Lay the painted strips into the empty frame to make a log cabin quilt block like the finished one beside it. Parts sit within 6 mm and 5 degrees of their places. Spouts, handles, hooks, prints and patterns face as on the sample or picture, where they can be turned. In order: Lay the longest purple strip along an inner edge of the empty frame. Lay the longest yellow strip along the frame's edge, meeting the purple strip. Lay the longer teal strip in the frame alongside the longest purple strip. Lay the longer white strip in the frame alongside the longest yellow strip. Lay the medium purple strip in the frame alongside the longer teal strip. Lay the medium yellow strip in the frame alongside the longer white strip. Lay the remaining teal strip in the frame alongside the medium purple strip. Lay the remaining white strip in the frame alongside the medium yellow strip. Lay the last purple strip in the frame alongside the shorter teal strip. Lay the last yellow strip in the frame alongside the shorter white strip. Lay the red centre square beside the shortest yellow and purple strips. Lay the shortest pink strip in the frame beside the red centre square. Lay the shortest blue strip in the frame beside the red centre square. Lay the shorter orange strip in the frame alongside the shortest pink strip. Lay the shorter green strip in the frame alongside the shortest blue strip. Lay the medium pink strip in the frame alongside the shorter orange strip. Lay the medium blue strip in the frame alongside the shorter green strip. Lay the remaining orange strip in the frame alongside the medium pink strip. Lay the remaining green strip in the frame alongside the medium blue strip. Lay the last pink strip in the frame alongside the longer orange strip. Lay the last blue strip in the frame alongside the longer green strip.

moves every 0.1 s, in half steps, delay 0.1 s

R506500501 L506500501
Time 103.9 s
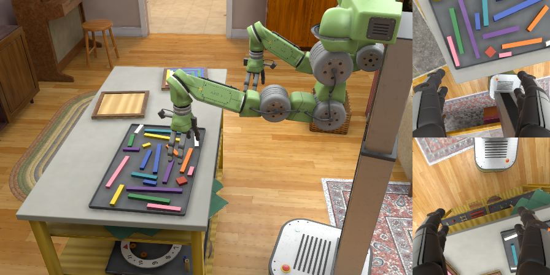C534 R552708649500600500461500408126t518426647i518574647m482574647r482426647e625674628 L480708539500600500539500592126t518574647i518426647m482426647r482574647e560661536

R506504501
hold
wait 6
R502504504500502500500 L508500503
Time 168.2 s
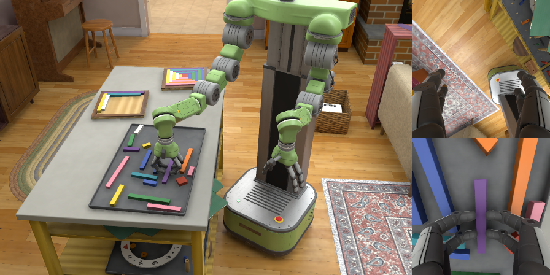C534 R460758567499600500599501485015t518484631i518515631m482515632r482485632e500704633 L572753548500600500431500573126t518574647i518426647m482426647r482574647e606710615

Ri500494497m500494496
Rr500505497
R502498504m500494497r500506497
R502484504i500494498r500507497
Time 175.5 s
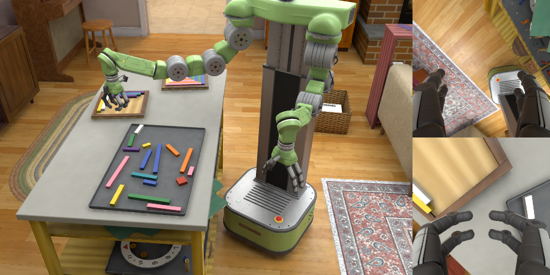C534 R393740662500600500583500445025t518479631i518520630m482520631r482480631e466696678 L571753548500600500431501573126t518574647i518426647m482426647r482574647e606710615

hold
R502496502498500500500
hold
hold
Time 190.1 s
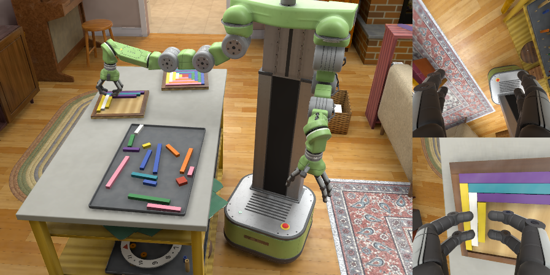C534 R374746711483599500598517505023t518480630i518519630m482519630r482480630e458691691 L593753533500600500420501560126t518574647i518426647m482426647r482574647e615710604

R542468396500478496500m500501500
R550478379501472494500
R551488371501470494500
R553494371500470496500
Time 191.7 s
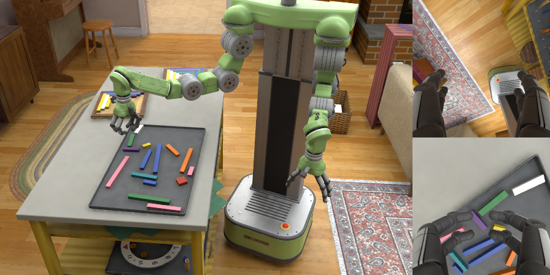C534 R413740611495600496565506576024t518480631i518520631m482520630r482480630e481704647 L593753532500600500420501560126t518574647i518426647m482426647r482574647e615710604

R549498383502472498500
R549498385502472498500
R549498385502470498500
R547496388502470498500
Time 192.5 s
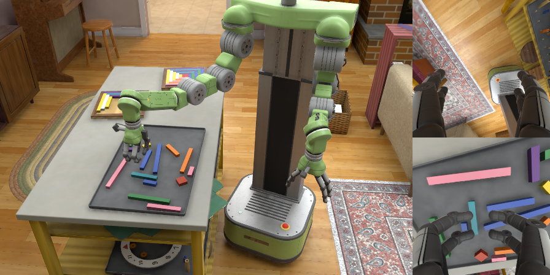C534 R432740566499600500530500595024t518480631i518520631m482520630r482480630e484695621 L593753532500600500420501560126t518574647i518426647m482426647r482574647e615710604

R510496479
R504498496498498500500
hold
hold
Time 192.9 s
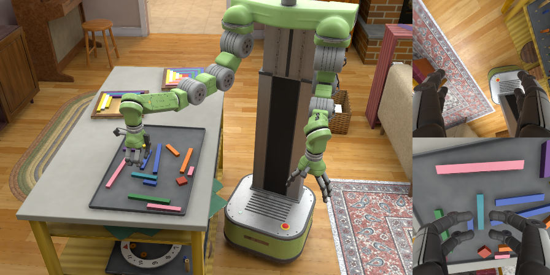C534 R433740561500600500527500596024t518480631i518520631m482520630r482480630e485693617 L593753532500600500420501560126t518574647i518426647m482426647r482574647e615710604

hold
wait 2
R500498504
hold
hold
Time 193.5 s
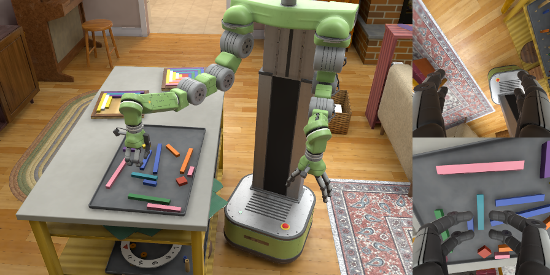C534 R433740561500600500527500596024t518480631i518520631m482520630r482480630e485693617 L593753532500600500420501560126t518574647i518426647m482426647r482574647e615710604

hold
R502522502
R500544502
R500560502
R500558502
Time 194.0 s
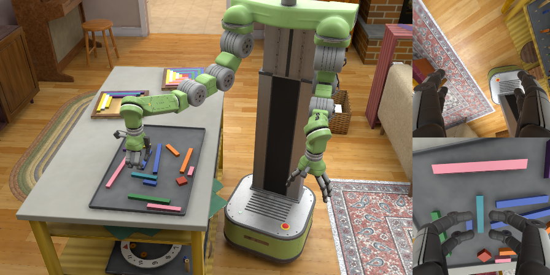C534 R433745561500600500527500596024t518480631i518520631m482520630r482480630e485696617 L593753532500600500420500560126t518574647i518426647m482426647r482574647e615710604

R502552502
R500540502
R500528502
R502518502
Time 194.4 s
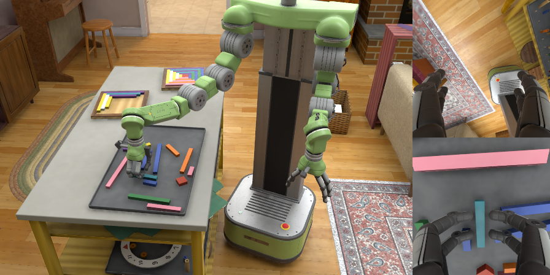C534 R433756561500600500527500596024t518480631i518520631m482520630r482480630e485701618 L593753532500600500420501560126t518574647i518426647m482426647r482574647e615710604

R502508502
hold
hold
Rt500505500i500495500m500495500r500505500
hold
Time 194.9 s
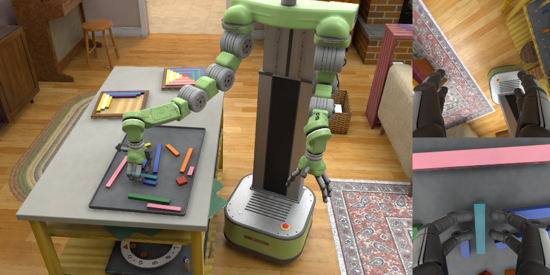C534 R433758561500600500527500596024t518480631i518520631m482520630r482480630e485702618 L593753532500600500420501560126t518574647i518426647m482426647r482574647e615710604

Rt500505500i500495500r500505500
Rt500503500i500495500m500495500r500505500
Ri500495500m500495500r500505500
Rt500498499i500499499m500499499r500501499
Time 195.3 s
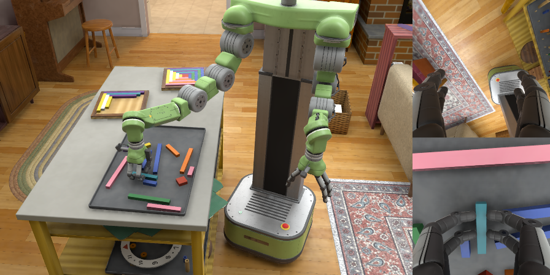C534 R433758561500600500527500596014t518485631i518515631m482515631r482485631e485702618 L593753532500600500420501560126t518574647i518426647m482426647r482574647e615710604

Rt500500498i500496497m500497497r500504497
Rt500502498i500495497m500496497r500505497
R502490502
R502476502
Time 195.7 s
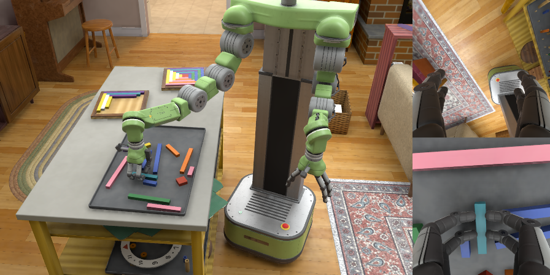C534 R433758561500600500527500596013t518485630i518514630m482514630r482485630e485702618 L593753532500600500420501560126t518574647i518426647m482426647r482574647e615710604

R501458508500504500500m500496498
R498444516500508500500i500495498m500495498r500506497
R492438537500518500500t500502499m500494498r500507497
R487442562500530500500t500503498i500494497m500493497r500508496
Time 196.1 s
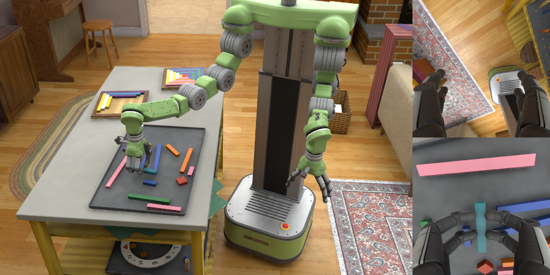C534 R432749563499600500531500595012t518485630i518513630m482514630r482485630e485700619 L593753532500600500420500560126t518574647i518426647m482426647r482574647e615710604

R480452587500544500500
R473464610500556500500
R468478623502564498500
R467490629502568498500
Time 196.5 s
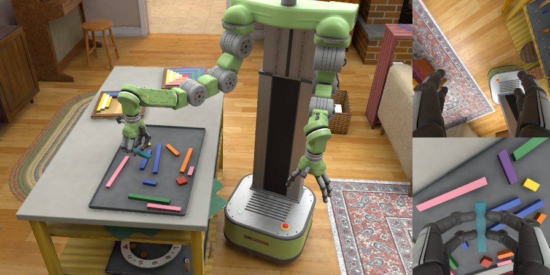C534 R427740582499600499560502580012t518485630i518513630m482514630r482485630e485701628 L593753532500600500420500560126t518574647i518426647m482426647r482574647e615710604

R469496629502566498500
R469500629502566500500
R469500629502566500500
R469500629502568500500
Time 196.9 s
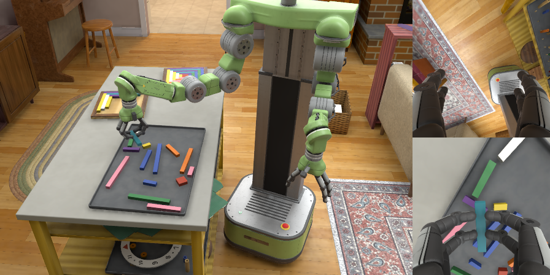C534 R421740608499600499590501543012t518485630i518513630m482514630r482485630e485704642 L593753532500600500420500560126t518574647i518426647m482426647r482574647e615710604

R469498629502568498500
R469498627500566498500
R468498625500564500500
R469500627502566500500
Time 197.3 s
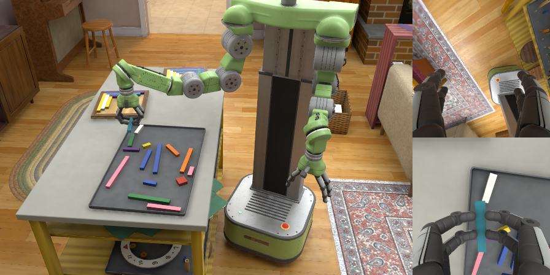C534 R414740635500600499600500496012t518485630i518513630m482514630r482485630e483705654 L593753532500600500420500560126t518574647i518426647m482426647r482574647e615710604

R471498626502566500500
R471498626502566500500
R468498625500564500500
R468498625500564502500
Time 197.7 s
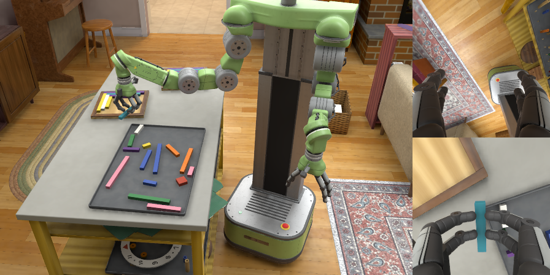C534 R407740661500600500587500451012t518485630i518513630m482514630r482485630e479705665 L593753532500600500420500560126t518574647i518426647m482426647r482574647e615710604

R471498626502566502500
R471496626502566500500
R470496624500564500500
R470496624500564502500
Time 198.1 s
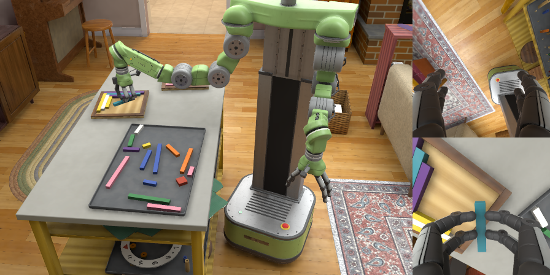C534 R400740687500600499555499416012t518485630i518513630m482514630r482485630e472705677 L593753532500600500420500560126t518574647i518426647m482426647r482574647e615710604

R472498620502562502500
R473496610502558502500
R478496589500548502500
R485496564500534502500
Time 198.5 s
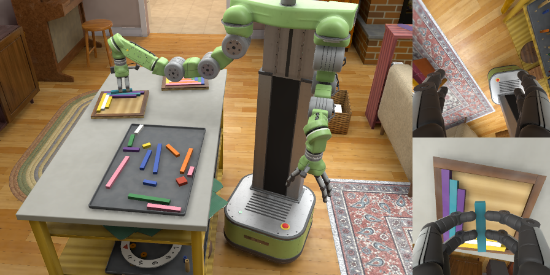C534 R394740711500600500514499401012t518485630i518513630m482514630r482485630e465702689 L593753533500600500420501560126t518574647i518426647m482426647r482574647e615710604

R492498537502520502500
R498496516
hold
hold
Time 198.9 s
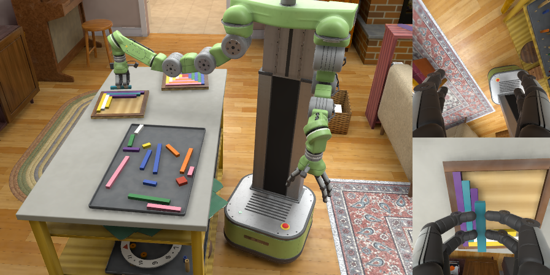C534 R392740718500600500501500400012t518485630i518513630m482514630r482485630e462699694 L593753532500600500420501560126t518574647i518426647m482426647r482574647e615710604

hold
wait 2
R504498500
hold
hold
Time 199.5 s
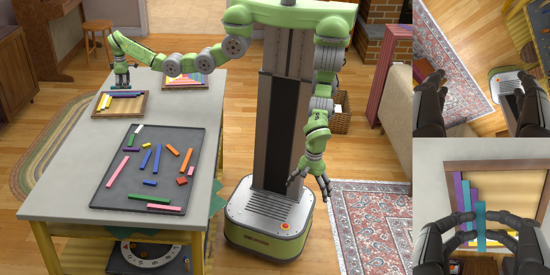C534 R392740718500600500501500400012t518485630i518513630m482514630r482485630e462699694 L593753532500600500420501560126t518574647i518426647m482426647r482574647e615710604

hold
R504518498
R507538493500502500500
R507550493
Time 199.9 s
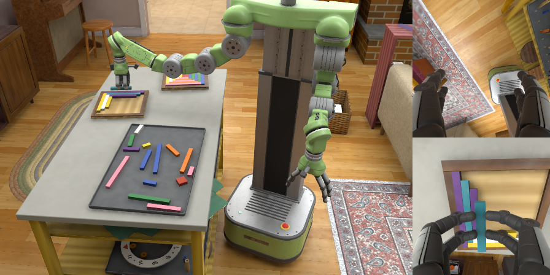C534 R392742717500600500501500400012t518485630i518513630m482514630r482485630e463700694 L593753532500600500420501560126t518574647i518426647m482426647r482574647e615710604

R505546495
R504538498
R504530500r500509495
R502520502
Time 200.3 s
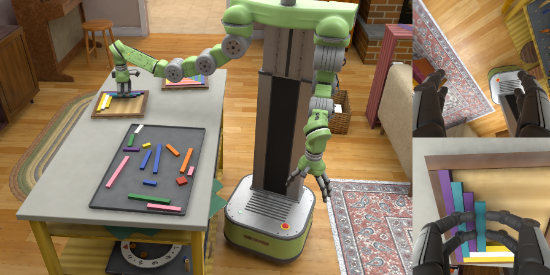C534 R393752716500600500501500400012t518485630i518513630m482514630r482485630e464705693 L593753532500600500420501560126t518574647i518426647m482426647r482574647e615710604

R500512504
R499504506m500493496
R499500506
R498498504
